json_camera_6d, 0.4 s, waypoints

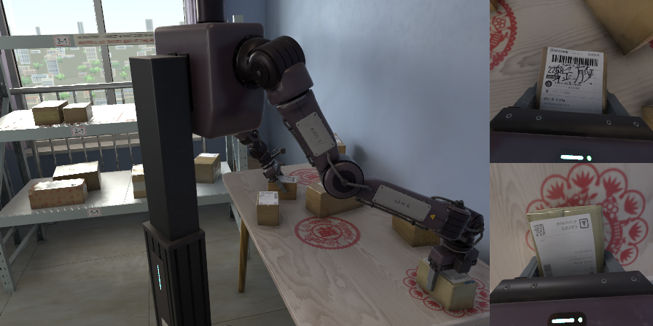R 554 334 1004, 0 90 44, 98 -9 18, 78. L 183 105 1642, 60 78 17, -17 33 -93, 90. Base. Camera 704, -3 -94 -34
{"right": {"position": [0.554, 0.334, 1.004], "rotation": [-0.207, -0.428, 0.880, 0.978, -0.094, 0.184], "gripper": 0.078}, "left": {"position": [0.183, 0.105, 1.642], "rotation": [0.785, -0.522, -0.332, -0.169, 0.334, -0.927], "gripper": 0.090}, "base": [0.000, 0.000, 0.000]}

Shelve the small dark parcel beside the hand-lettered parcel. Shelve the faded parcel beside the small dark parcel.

{"right": {"position": [0.551, 0.273, 0.984], "rotation": [0.210, -0.443, 0.871, 0.976, 0.048, -0.211], "gripper": 0.069}, "left": {"position": [0.180, 0.034, 1.616], "rotation": [0.786, -0.522, -0.331, -0.169, 0.335, -0.927], "gripper": 0.080}, "base": [0.000, 0.000, 0.000]}
